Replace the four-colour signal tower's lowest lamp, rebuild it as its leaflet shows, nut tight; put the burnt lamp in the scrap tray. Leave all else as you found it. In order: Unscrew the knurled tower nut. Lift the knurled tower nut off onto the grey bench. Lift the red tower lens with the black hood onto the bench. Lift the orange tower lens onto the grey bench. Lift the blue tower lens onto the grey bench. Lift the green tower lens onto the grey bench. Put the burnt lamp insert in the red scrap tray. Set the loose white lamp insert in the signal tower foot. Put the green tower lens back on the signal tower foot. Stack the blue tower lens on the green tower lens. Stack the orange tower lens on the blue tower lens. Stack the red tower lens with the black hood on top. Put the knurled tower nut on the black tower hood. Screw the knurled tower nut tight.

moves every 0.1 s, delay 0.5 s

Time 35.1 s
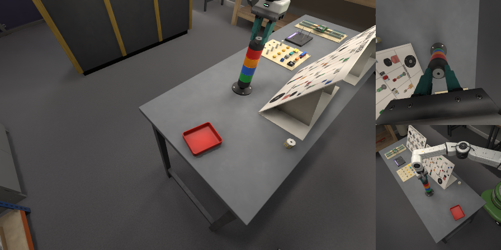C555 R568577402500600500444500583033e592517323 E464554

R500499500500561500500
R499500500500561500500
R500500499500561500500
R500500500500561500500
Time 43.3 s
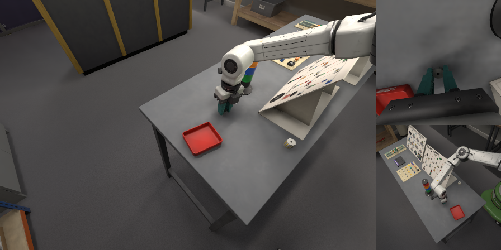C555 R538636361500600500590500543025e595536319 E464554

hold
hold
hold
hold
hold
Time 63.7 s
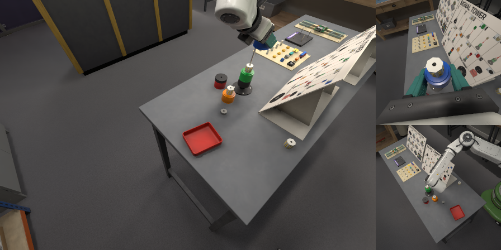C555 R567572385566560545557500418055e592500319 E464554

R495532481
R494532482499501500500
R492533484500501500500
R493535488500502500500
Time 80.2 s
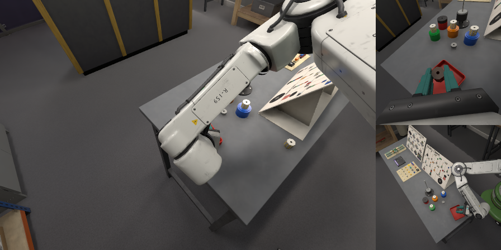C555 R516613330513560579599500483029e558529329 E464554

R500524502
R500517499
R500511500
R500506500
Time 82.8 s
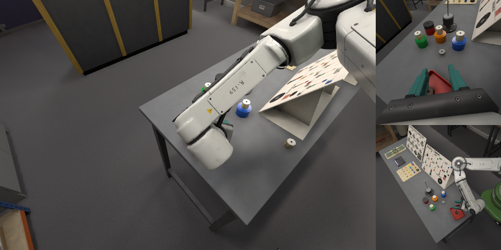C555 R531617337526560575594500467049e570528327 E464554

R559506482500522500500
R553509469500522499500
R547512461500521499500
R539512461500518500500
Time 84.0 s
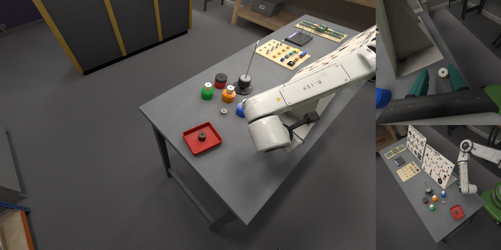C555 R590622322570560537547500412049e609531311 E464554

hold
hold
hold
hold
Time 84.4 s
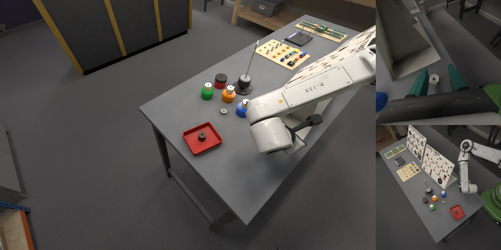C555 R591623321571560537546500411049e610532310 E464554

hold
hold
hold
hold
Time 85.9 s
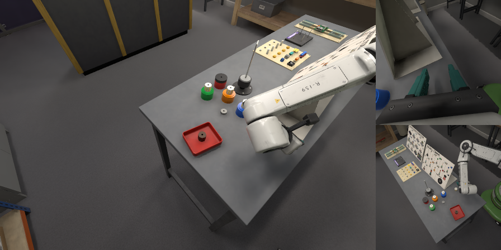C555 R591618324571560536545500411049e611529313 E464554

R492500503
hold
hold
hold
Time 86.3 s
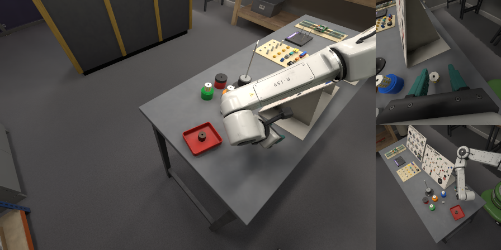C555 R572622328571560536545500411049e595539318 E464554

hold
R502502501500496500500
R505505502500491500500
R509510503500486500500
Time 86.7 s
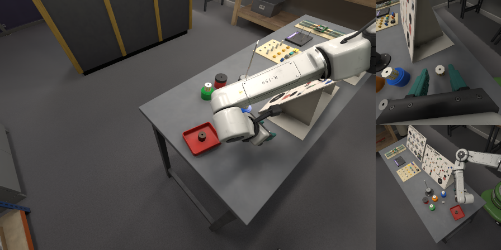C555 R569622329571560536545500411049e593539319 E464554

R511515504500484500500
R510519505500488500500
R508520505500494500500
R506517504
R504512503500500500474
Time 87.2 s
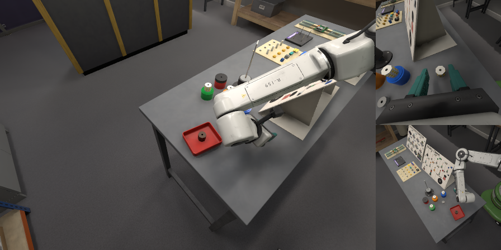C555 R570624330568560542553500415049e594538319 E464554

R502506502
hold
hold
hold
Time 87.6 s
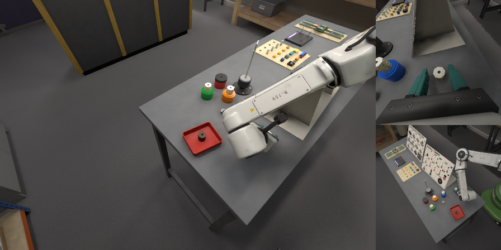C555 R574632332561560552565500424049e596539318 E464554

hold
hold
hold
hold
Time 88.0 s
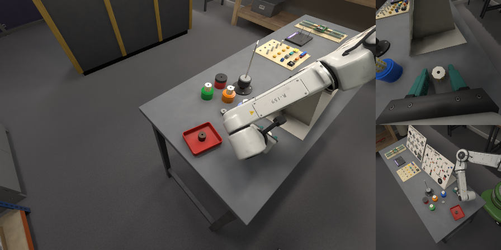C555 R575635332561560552565500424048e596541318 E464554

R500500500500500500492
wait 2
R500493499
R500485500
R499472501
R497462502
R489458509500501500500
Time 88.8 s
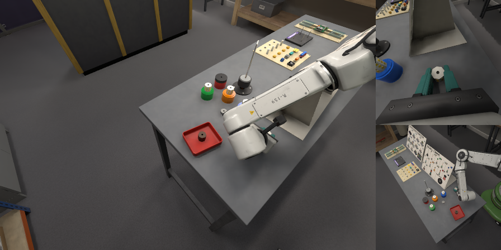C555 R575634332561560552565500424029e596541318 E464554

R480459518
R471463528500502500500e480472508
R466465536500502500500e476476509
R471466543500502500500
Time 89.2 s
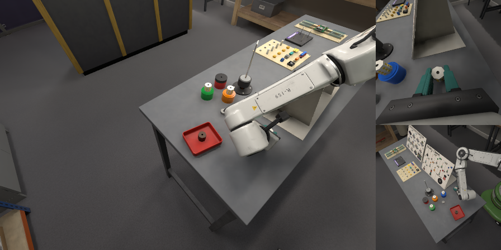C555 R574626333561560552565500424029e598532317 E464554

R481464547500502500500
R492463549500502500500
R499463551
R505463552501501500500
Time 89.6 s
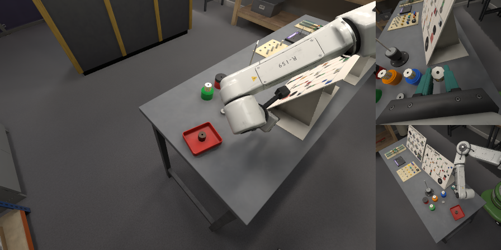C555 R570607341562560550563500422029e597519321 E464554

R509464551501501500500
R512464551501501500500
R513465550501501500500
R512467546
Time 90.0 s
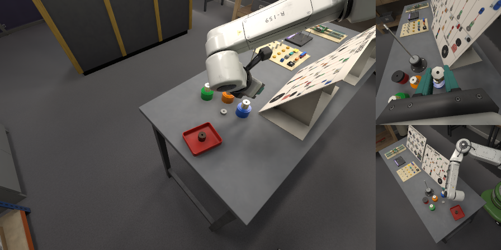C555 R561592361564560548560499420029e591510322 E464554

R511472541500501500500
R508481531
R505491521
R503502510
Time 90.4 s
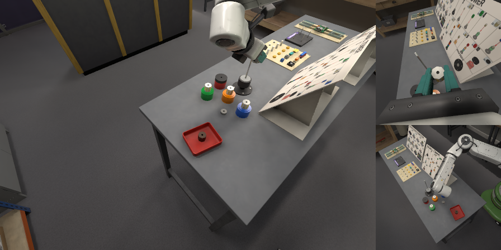C555 R565575385565560546558500419029e590501320 E464554

R501508503
R500507500
hold
hold
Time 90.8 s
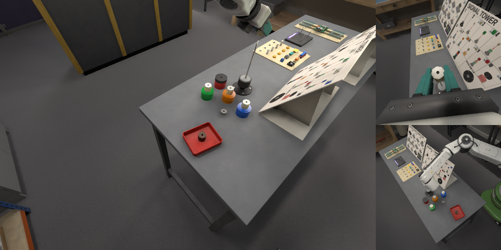C555 R569565401565561545557500418029e587501321 E464554

R500500500
hold
hold
R500504499
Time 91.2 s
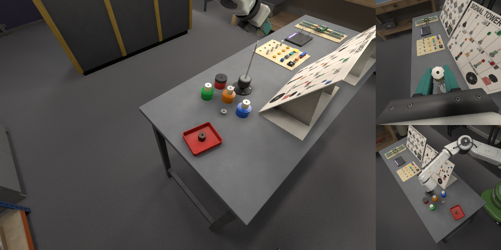C555 R570567403566560546557500418029e586502322 E464554

R500509499
R499512500
R499513500
R500512499
R501509499
R501507500
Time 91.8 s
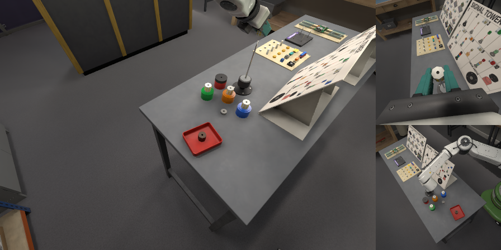C555 R570569403566560546557500418029e586503322 E464554

R500507500
R500507500
R500506500
hold
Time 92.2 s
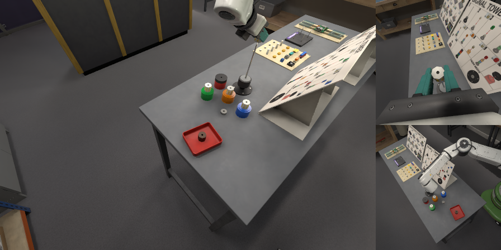C555 R569574403566560546557500418029e586506323 E464554

hold
hold
R500506499
R500514499
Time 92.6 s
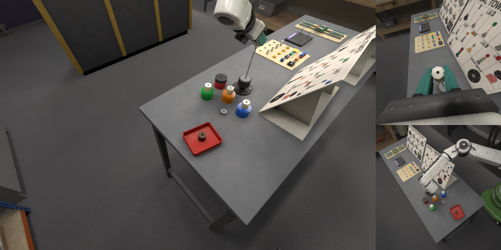C555 R570577403566560546557500418029e586508323 E464554

R500525500
R500535500
R500542500
R500545499
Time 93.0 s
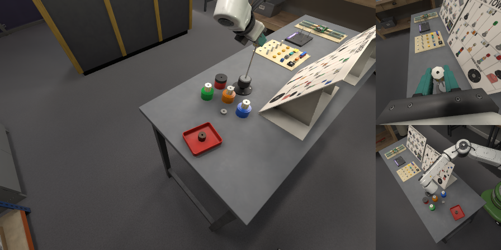C555 R569577403566560546557500418029e586508323 E464554

R501545499
R500542500
R500534500
R500525499
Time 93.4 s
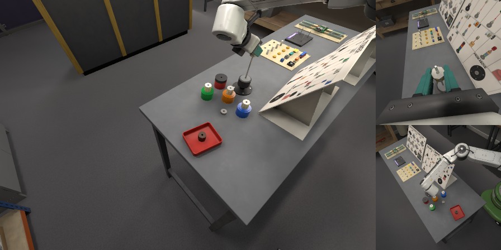C555 R569592403566560545557500418029e584517325 E464554

R500517499
R500511500
R500505500
hold
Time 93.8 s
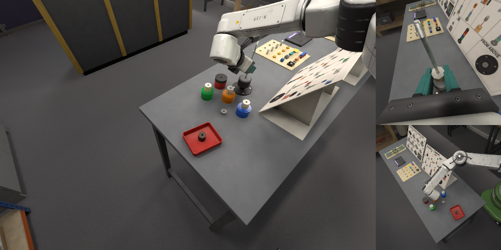C555 R570608403566560545557500418029e581527326 E464554

hold
hold
R500500500500500500519
hold
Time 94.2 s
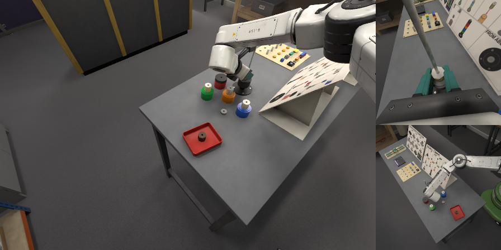C555 R570615403566560546557500418029e579533327 E464554

hold
hold
hold
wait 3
R495496496
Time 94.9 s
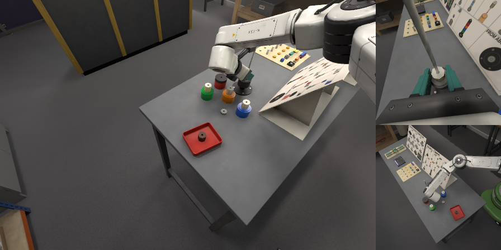C555 R570615403566560546557500418046e579533327 E464554

R489492492
R478487486
R468483482500500500524
R456483482500499500500
R448486485500498500500
R443494487500498500500
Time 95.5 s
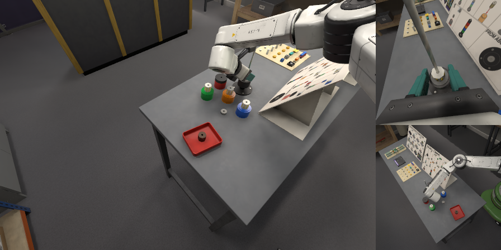C555 R569615402566560546557500418048e579533327 E464554

R443503487500497500500
R447511486500497500500
R456515486500498500500
R469514489500498500500
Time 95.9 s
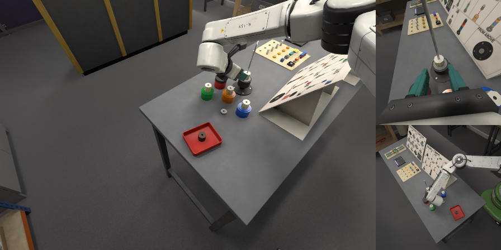C555 R553608395565560547558500419048e571528328 E464554

R482509493
R492504497
hold
hold
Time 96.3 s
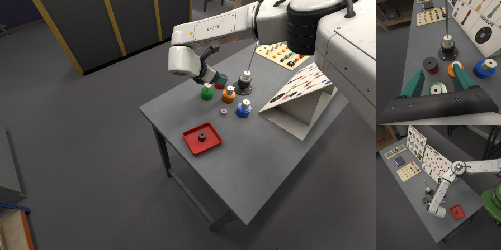C555 R532609390563560549561500421072e559531329 E464554

hold
hold
R501504501
R502511502
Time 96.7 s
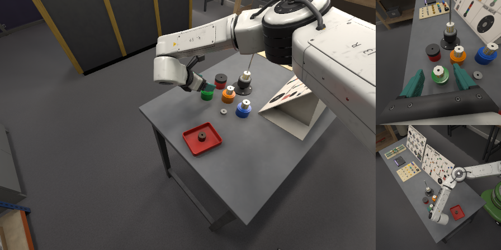C555 R523613387562560550563500422072e551535329 E464554

R505521503
R506529505
R506528505
R505524504
R505517503
R503512502500500500476
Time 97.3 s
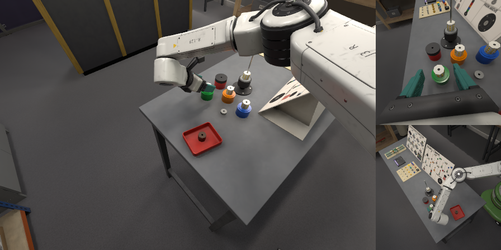C555 R523616387562560550563500422072e550536328 E464554

R501506501
hold
hold
hold
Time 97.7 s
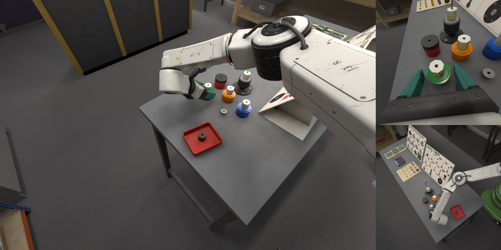C555 R526627389562560550563500422072e548544327 E464554

hold
hold
hold
hold
hold
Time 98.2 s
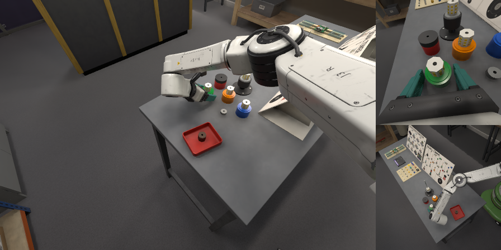C555 R526630390562560550563500422072e548546326 E464554

hold
R500500500500500500492
hold
hold
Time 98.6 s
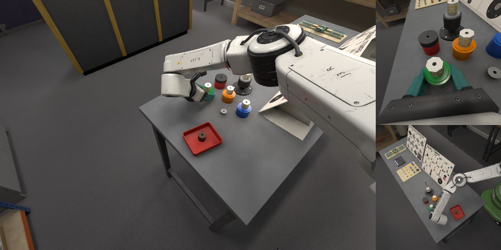C555 R526630390562560550563500422055e548546326 E464554

R500494500
R500486499
R501473500
R501463500
R502455501
R504452502
R508454504
R512458505500501500500
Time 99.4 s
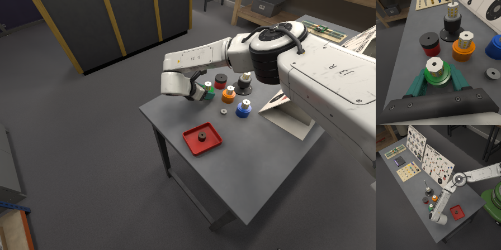C555 R526626390562560550563500422055e550542327 E464554

R515461507500502500500
R517462508
R520464508500501499500
R523465508500502499500
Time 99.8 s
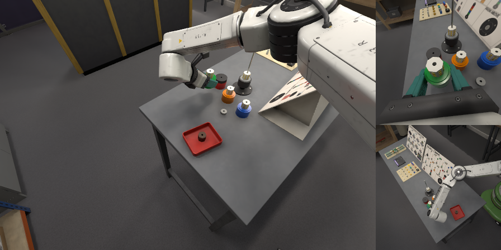C555 R527607390562560550563500422055e556529329 E464554

R525466507500502500500
R527467507
R529469507500501500500
R530470506500502500500
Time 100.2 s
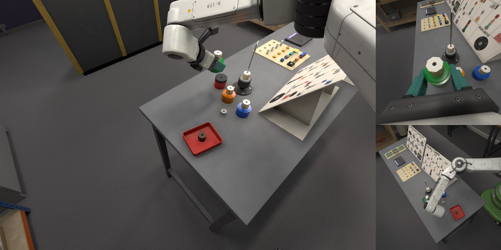C555 R533593393563560549562500421055e561520329 E464554

R533473507
R535478508
R536487509500501500500
R535495510
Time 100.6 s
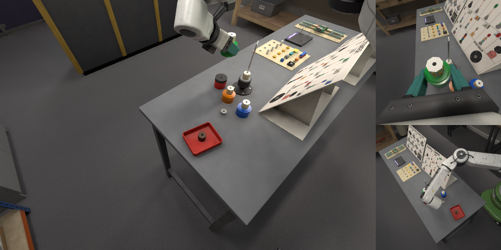C555 R545577396564560548560500420055e573508326 E464554

R528500508
R518501505
R508500502501501500500
hold
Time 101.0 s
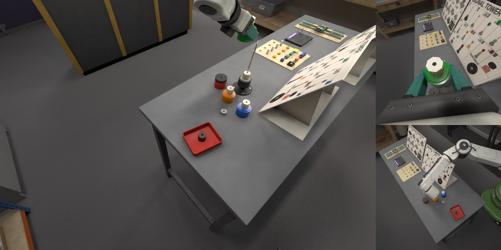C555 R557567399565560547559500419055e580503324 E464554

R500500500
hold
hold
hold
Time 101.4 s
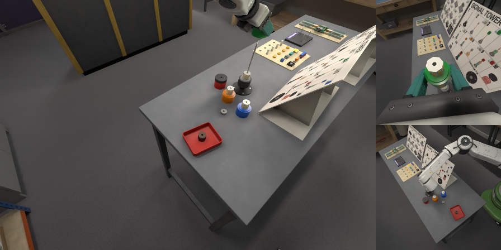C555 R569566402565560546558500418055e587502322 E464554

R500504499
R499510499
R499520500
R500527500
R500527500
R500521500
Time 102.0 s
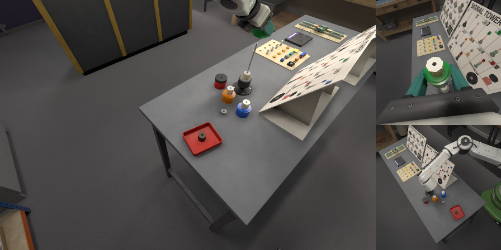C555 R570567403565560546557501418055e587503322 E464554

R500515500
R500510500
R500508499
R500508499
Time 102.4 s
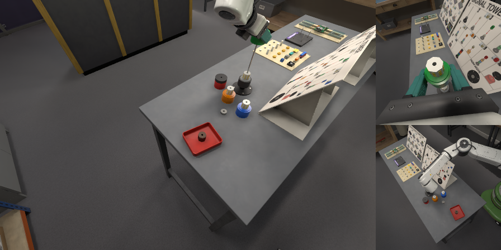C555 R570576403566560546557500418055e586509323 E464554

R500507500
R500505500
R500503500
hold
